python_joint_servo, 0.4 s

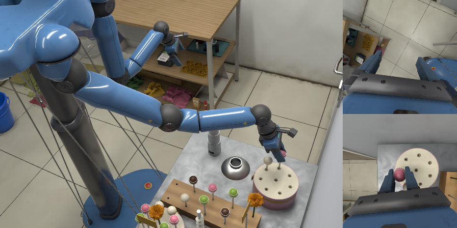R joints -8 44 46 -10 -67 -158, 760 -157 171, 40 -10 -91, -22 -98 1, 29. L joints 53 -8 121 6 -91 121, 323 499 162, 30 23 -93, -8 -96 -27, 94. Torso joints 803. Base. Camera 537 -994 1290, -14 68 -72, 99 9 -11
right.servo_j([-0.137, 0.766, 0.806, -0.170, -1.174, -2.753])
right.gripper.move(0.029)
left.servo_j([0.925, -0.148, 2.110, 0.103, -1.586, 2.112])
left.gripper.move(0.094)
torso.move(0.803)
base.move(0.000, 0.000, 0.000)

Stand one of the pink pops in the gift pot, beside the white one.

right.servo_j([-0.137, 0.763, 0.798, -0.171, -1.163, -2.752])
right.gripper.move(0.046)
